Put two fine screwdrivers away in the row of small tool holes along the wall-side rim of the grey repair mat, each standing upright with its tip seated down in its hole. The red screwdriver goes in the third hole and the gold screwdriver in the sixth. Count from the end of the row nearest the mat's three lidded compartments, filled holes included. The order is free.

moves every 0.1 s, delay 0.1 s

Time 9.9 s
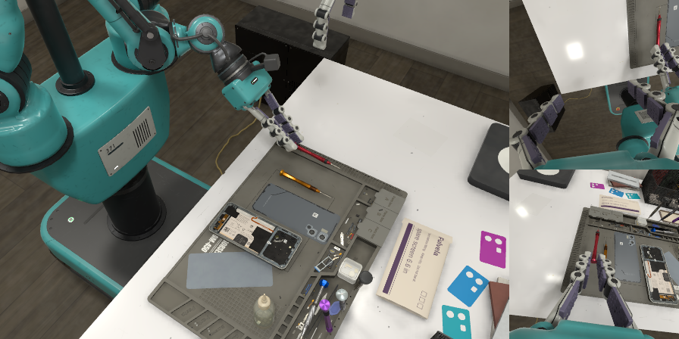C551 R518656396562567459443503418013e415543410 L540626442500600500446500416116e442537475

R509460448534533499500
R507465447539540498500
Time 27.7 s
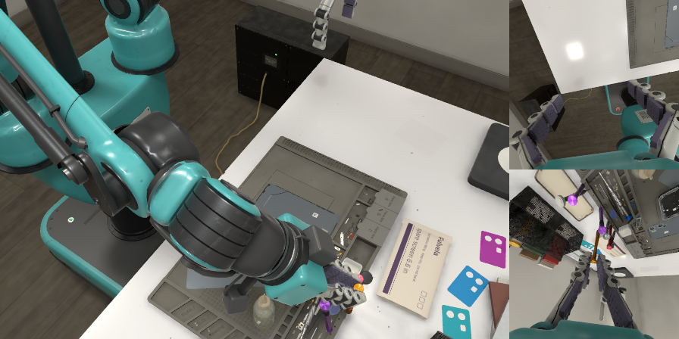C551 R531635309561578509483502599013e418551371 L540626442500600500446500416116e442537475

R495513501
R497508501
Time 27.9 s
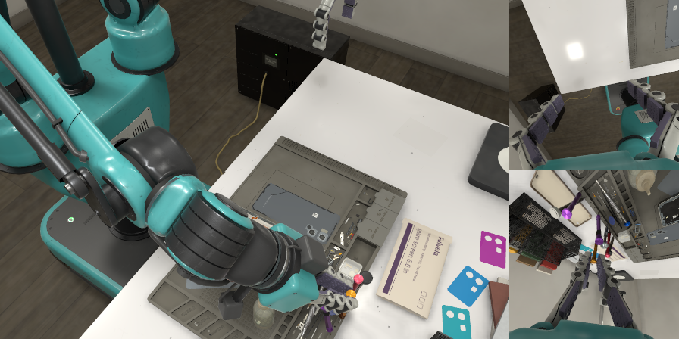C551 R530640309562578509483501599013e418551370 L540626441500600500446500416116e442537475

R499504500
hold
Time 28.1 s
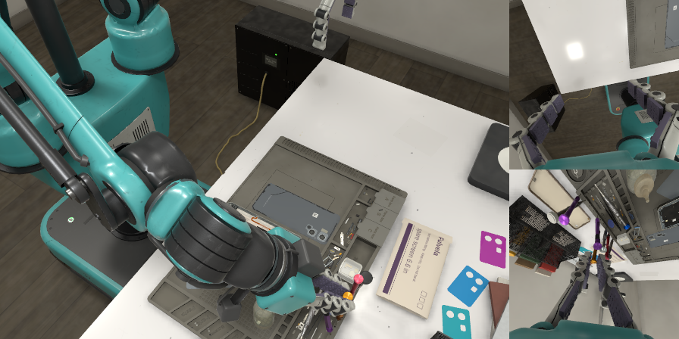C551 R529642309561578509483501599013e419552369 L540626442500600500446500416116e442537475

hold
R499499501
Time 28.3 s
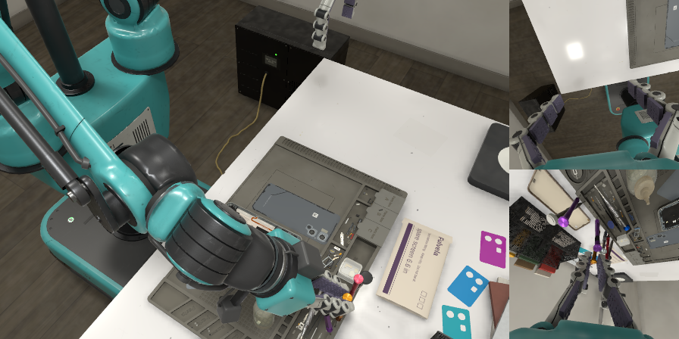C551 R529642309561578509483501599013e419552369 L540626441500600500446500416116e442537475

R499499501
hold
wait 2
